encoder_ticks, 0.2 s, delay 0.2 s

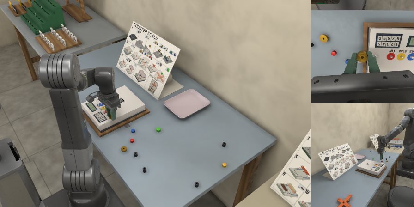R joints -52 14 106 0 60 -132, 320 231 104, 0 0 -100, -8 100 0, 24. Torso joints 382. Base. Camera -113 -708 1050, 45 61 -65, 80 -60 -1
1453,2208,3255,2048,2732,542,24,382,0,0,2048

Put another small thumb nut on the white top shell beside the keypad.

1440,2275,3187,2050,2730,450,0,382,0,0,2048
